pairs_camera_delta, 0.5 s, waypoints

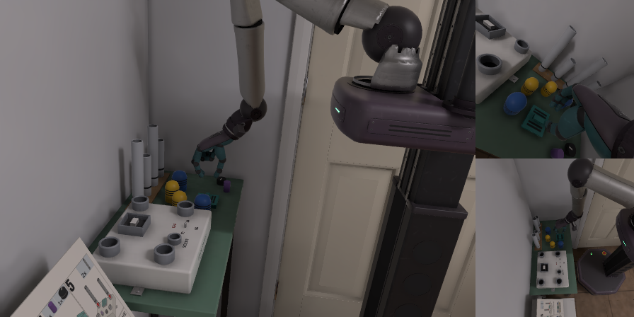R -85 43 1158, -7 92 38, -99 -11 7, 28, tips 15 26 124, 23 68 125, 6 68 125, -10 40 66, -21 39 60. Base. Camera 584, 8 -92 -38

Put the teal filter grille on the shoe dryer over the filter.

position x=-3 y=+25 z=+10 rotation rx=+0.2 ry=+0.0 rz=+0.4 grip=+1 thumb thumb_x=+0 thumb_y=+1 thumb_z=+0 index index_x=+0 index_y=-1 index_z=+0 middle middle_x=+0 middle_y=-1 middle_z=+0 ring ring_x=+0 ring_y=+0 ring_z=+0 little little_x=+1 little_y=+0 little_z=-1 | base forward=+0 left=+0 turn_left=+0.0
